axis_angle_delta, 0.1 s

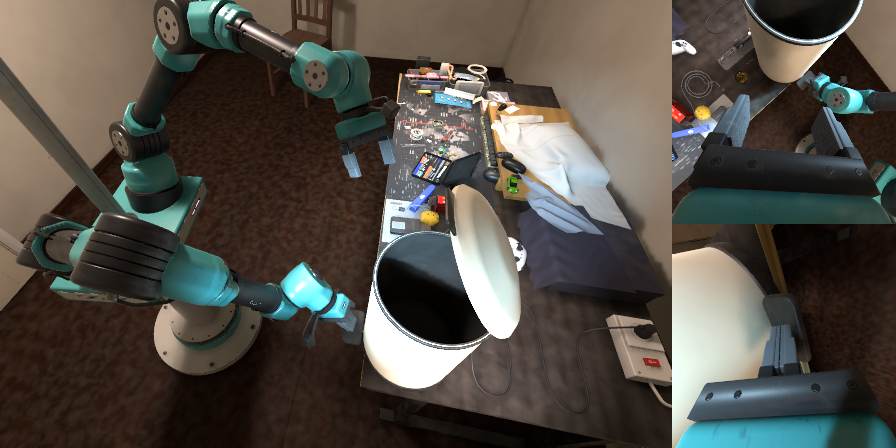R 723 -275 61, 61 -17 -77, -74 21 -64, 0. L 750 -66 431, 35 -54 -76, -84 -54 -1, 78. Camera 711 -596 892, -5 62 -79, 100 7 0

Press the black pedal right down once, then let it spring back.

right position: -2.2 0.2 1.7; rotation: 0.05 1.00 0.00 0.7; gripper: 4.0
left position: -0.1 0.3 0.1; rotation: 0.72 0.40 -0.57 0.2
